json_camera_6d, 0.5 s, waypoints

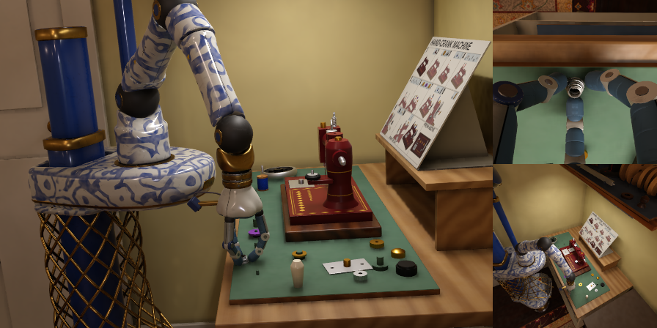R -7 186 1198, 7 97 23, 52 -23 82, 20, tips 0 -17 147, 17 10 147, -15 9 147. Base. Camera 482, -7 -97 -23
{"arm": {"position": [-0.007, 0.186, 1.198], "rotation": [-0.851, -0.062, 0.522, 0.521, -0.231, 0.821], "gripper": 0.020, "thumb": [0.000, -0.017, 0.147], "index": [0.017, 0.010, 0.147], "middle": [-0.015, 0.009, 0.147]}, "base": [0.000, 0.000, 0.000]}

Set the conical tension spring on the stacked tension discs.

{"arm": {"position": [-0.006, 0.187, 1.197], "rotation": [-0.850, -0.061, 0.523, 0.521, -0.231, 0.822], "gripper": 0.000, "thumb": [0.000, -0.012, 0.146], "index": [0.012, 0.007, 0.146], "middle": [-0.011, 0.006, 0.146]}, "base": [0.000, 0.000, 0.000]}
